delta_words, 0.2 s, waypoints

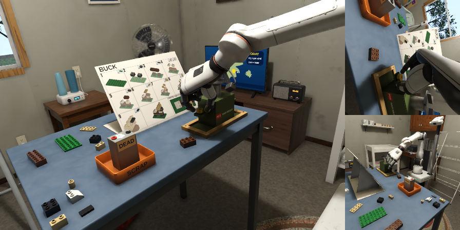R 75 302 794, 14 86 48, -96 1 27, 16, tips 21 40 176, 22 94 178, 9 60 101, -14 58 89, -31 56 82. Base. Camera 398, -3 37 93, 100 9 0

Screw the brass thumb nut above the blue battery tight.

R right 1 up 1 away 1 ccw 10 close 1t500500500i500499500m500501503r500500503l501500502 B500500500
